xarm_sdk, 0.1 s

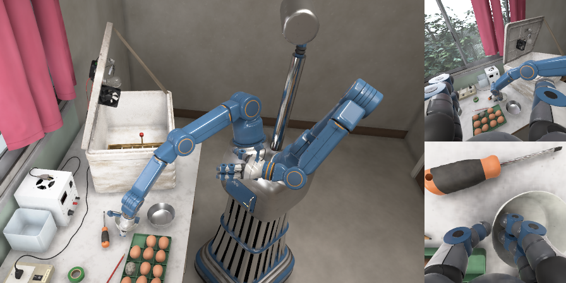R 638 -252 32, 16 -21 -97, -71 -70 4, 10, tips 0 -17 116, 15 15 118, -15 16 118. L 385 93 574, 44 -89 -10, -89 -42 -15, 115, tips 0 72 116, 15 -71 117, -15 -71 117. Camera 1001 630 1357, -53 -54 -65, -75 65 7
right.set_servo_cartesian([637.6, -251.6, 32.0, 177.9, -14.9, -45.0])
right.set_gripper_position(75)
right.move_thumb(0.0, -17.1, 116.1)
right.move_index(15.2, 15.5, 118.4)
right.move_middle(-14.9, 15.6, 118.0)
left.set_servo_cartesian([384.6, 93.3, 574.0, -124.2, -79.3, -120.1])
left.set_gripper_position(850)
left.move_thumb(0.0, 72.0, 115.6)
left.move_index(15.2, -70.7, 117.3)
left.move_middle(-15.2, -70.7, 117.3)

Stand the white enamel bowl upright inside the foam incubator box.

right.set_gripper_position(0)
right.move_thumb(0.0, -12.1, 116.1)
right.move_index(15.2, 7.5, 119.4)
right.move_middle(-14.9, 8.6, 120.0)
